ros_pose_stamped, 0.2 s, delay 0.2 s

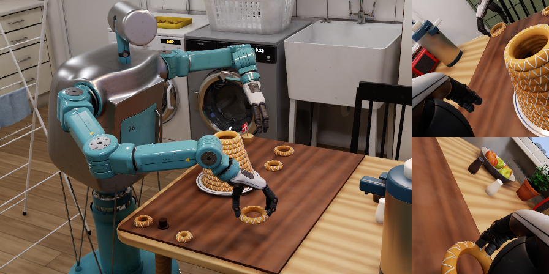R 705 -223 87, 3 2 -100, 81 58 3, 66, tips 15 5 124, 22 85 125, 4 86 125. L 520 164 169, 2 -2 -100, -77 64 -3, 93, tips 15 7 124, 21 -100 126, 4 -101 126. Base. Camera 1327 -1433 881, -49 78 -39, 86 51 -5
right_pose: {position: {x: 0.7047, y: -0.2231, z: 0.0875}, orientation: {x: 0.458, y: 0.889, z: 0.014, w: 0.009}}
right_gripper: {position: 0.0658}
right_thumb: {thumb_x: 0.0153, thumb_y: 0.0052, thumb_z: 0.1245}
right_index: {index_x: 0.0216, index_y: 0.0855, index_z: 0.1251}
right_middle: {middle_x: 0.0036, middle_y: 0.0864, middle_z: 0.1249}
left_pose: {position: {x: 0.5196, y: 0.1636, z: 0.1689}, orientation: {x: -0.425, y: 0.905, z: -0.014, w: 0.005}}
left_gripper: {position: 0.0928}
left_thumb: {thumb_x: 0.0151, thumb_y: 0.0072, thumb_z: 0.1243}
left_index: {index_x: 0.0215, index_y: -0.1005, index_z: 0.1257}
left_middle: {middle_x: 0.0037, middle_y: -0.1008, middle_z: 0.1255}
base: {forward: 0.0000, left: 0.0000, turn_left: 0.000}

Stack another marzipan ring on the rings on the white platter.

right_pose: {position: {x: 0.6505, y: -0.1592, z: 0.1380}, orientation: {x: 0.458, y: 0.889, z: 0.015, w: 0.007}}
right_gripper: {position: 0.0510}
right_thumb: {thumb_x: 0.0160, thumb_y: 0.0227, thumb_z: 0.1234}
right_index: {index_x: 0.0212, index_y: 0.0736, index_z: 0.1242}
right_middle: {middle_x: 0.0038, middle_y: 0.0809, middle_z: 0.1242}
left_pose: {position: {x: 0.5423, y: 0.2510, z: 0.1158}, orientation: {x: -0.426, y: 0.904, z: -0.012, w: 0.006}}
left_thumb: {thumb_x: 0.0152, thumb_y: 0.0074, thumb_z: 0.1244}
left_middle: {middle_x: 0.0037, middle_y: -0.1010, middle_z: 0.1255}
base: {forward: 0.0002, left: 0.0001, turn_left: 0.000}
